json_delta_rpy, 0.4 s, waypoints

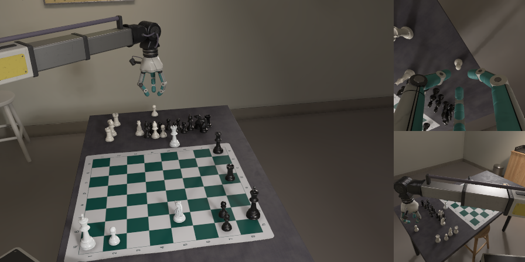R 820 -101 105, 0 0 -100, 94 -35 0, 38, tips 0 -27 147, 24 14 147, -23 13 147. Camera -313 -1170 690, 72 54 -45, 59 -81 -2

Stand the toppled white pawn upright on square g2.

{"arm": {"position": {"x": -0.2, "y": -0.1, "z": -14.9}, "thumb": {"thumb_x": 0.0, "thumb_y": -0.1, "thumb_z": 0.0}, "index": {"index_x": -0.3, "index_y": -0.5, "index_z": -0.4}, "middle": {"middle_x": -0.2, "middle_y": 0.0, "middle_z": -0.1}}}
